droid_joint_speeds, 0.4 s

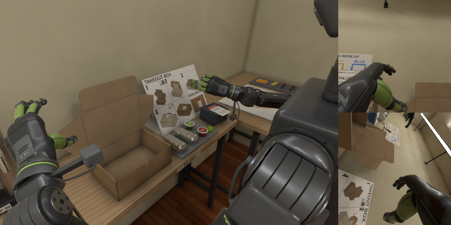R joints 14 64 -27 132 -36 -22 27, 503 -212 1081, 99 -12 -5, 13 90 41, 75, tips 15 2 125, 24 92 126, 6 92 125, -10 40 66, -21 40 59. L joints 12 34 41 116 85 -56 5, 466 392 1168, 71 -62 -33, -59 -28 -76, 89, tips 15 5 124, 24 -99 125, 6 -99 125, -10 -40 66, -21 -39 60. Torso joints 407. Base. Camera 23 506 1412, 59 -65 -49, -73 -68 2

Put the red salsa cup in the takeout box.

[0.43, -0.08, -0.49, 0.01, 1.15, -0.73, -0.09, 0.22, 0.000, 0.000, 0.000, 0.000, 0.000, 0.000, 0.000, 0.000, 0.000, 0.000, 0.000, 0.000, 0.000, 0.000, 0.000, -0.03, -0.13, 0.02, -0.08, 0.28, -0.04, -0.72, 0.08, 0.000, 0.000, 0.000, 0.000, 0.000, 0.000, 0.000, 0.000, 0.000, 0.000, 0.000, 0.000, 0.000, 0.000, 0.000, 0.000, 0.000, 0.000, 0.000]
